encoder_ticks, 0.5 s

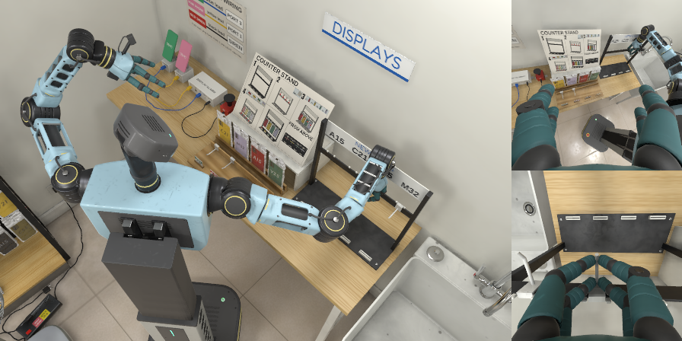R joints -32 71 42 74 69 -92 -79, 303 -684 275, -2 -6 -100, 63 77 -5, 1, tips 19 -8 130, 19 9 131, -19 8 131, -19 -8 131. L joints 95 41 -39 110 -69 90 -65, 383 52 687, 22 -71 -67, -85 -48 23, 112, tips 19 66 131, 19 -66 131, -19 -66 131, -19 66 131. Torso joints 924. Base. Camera -526 -339 1587, 56 5 -83, 10 -100 1
1679,2855,2523,2886,2834,1003,1145,1,19,-8,130,19,9,131,-19,8,131,-19,-8,131,3127,2511,1602,3294,1266,3076,1310,112,19,66,131,19,-66,131,-19,-66,131,-19,66,131,924,0,0,2048

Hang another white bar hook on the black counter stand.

1679,2855,2523,2886,2834,1003,1146,10,19,-13,131,19,13,131,-19,13,131,-19,-12,131,3127,2511,1602,3294,1266,3076,1310,112,19,66,131,19,-66,131,-19,-66,131,-19,66,131,924,0,0,2048
